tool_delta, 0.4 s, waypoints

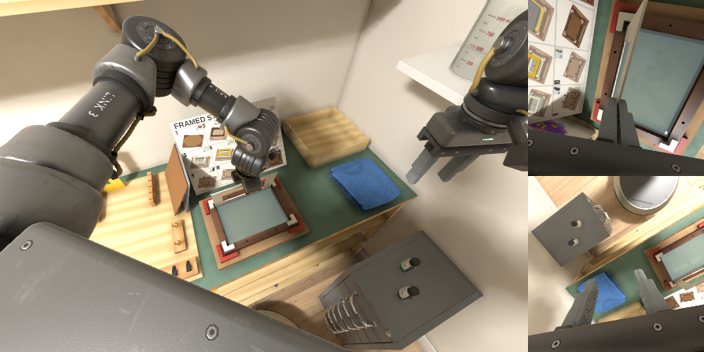R 296 307 243, 0 100 0, -100 0 -8, 50. L -60 581 423, -13 94 31, 38 34 -86, 1. Base. Head 20 52. Camera 769, 0 79 62, 100 0 0

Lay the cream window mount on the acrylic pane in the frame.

R500500500 L500499501500499500544 B500500500 E500500
